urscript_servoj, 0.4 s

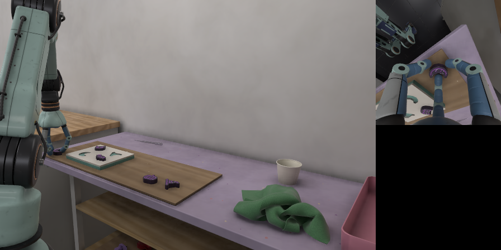R joints -60 15 111 -13 49 37, 215 376 27, 1 0 -100, 86 51 1, 34, tips 0 -25 146, 22 12 146, -21 13 147. Torso joints 149. Camera -215 -677 357, 72 65 -22, 67 -74 1
servoj([-1.0399, 0.2580, 1.9394, -0.2331, 0.8495, 0.6481])
rq_move(194)
set_thumb([0.000, -0.025, 0.146])
set_index([0.022, 0.012, 0.146])
set_middle([-0.021, 0.013, 0.147])
set_torso([0.149])

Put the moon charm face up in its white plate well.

servoj([-1.0403, 0.2573, 1.9408, -0.2336, 0.8478, 0.6486])
rq_move(211)
set_thumb([0.000, -0.021, 0.146])
set_index([0.018, 0.010, 0.146])
set_middle([-0.017, 0.010, 0.147])
